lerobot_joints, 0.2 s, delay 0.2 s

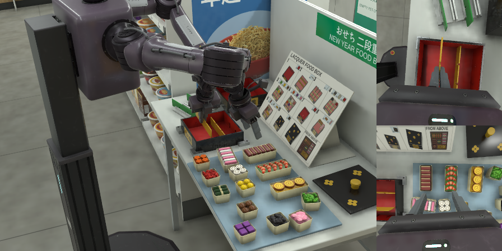R joints 103 71 -122 125 -60 -23 -37, 429 -287 174, 32 -3 -95, -8 -100 0, 63. L joints 91 -11 -126 81 -74 3 82, 411 16 83, 6 34 -94, 98 -18 0, 2. Torso joints 784. Base. Camera -360 -1399 980, 39 78 -50, 88 -48 -6
{"right_j1.pos": 103.0, "right_j2.pos": 71.0, "right_j3.pos": -122.0, "right_j4.pos": 125.1, "right_j5.pos": -60.2, "right_j6.pos": -23.3, "right_j7.pos": -36.7, "right_grip.pos": 57, "left_j1.pos": 90.6, "left_j2.pos": -10.5, "left_j3.pos": -126.5, "left_j4.pos": 81.3, "left_j5.pos": -73.9, "left_j6.pos": 2.7, "left_j7.pos": 81.6, "left_grip.pos": 2, "t1.pos": 783.9, "forward.pos": 0.0, "left.pos": 0.0, "turn_left.pos": 0.0}

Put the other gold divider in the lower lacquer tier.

{"right_j1.pos": 103.0, "right_j2.pos": 70.9, "right_j3.pos": -121.9, "right_j4.pos": 125.1, "right_j5.pos": -60.2, "right_j6.pos": -23.3, "right_j7.pos": -36.7, "right_grip.pos": 57, "left_j1.pos": 89.0, "left_j2.pos": -11.0, "left_j3.pos": -127.2, "left_j4.pos": 79.8, "left_j5.pos": -72.7, "left_j6.pos": 1.9, "left_j7.pos": 81.1, "left_grip.pos": 0, "t1.pos": 783.9, "forward.pos": -0.1, "left.pos": -0.2, "turn_left.pos": 0.0}
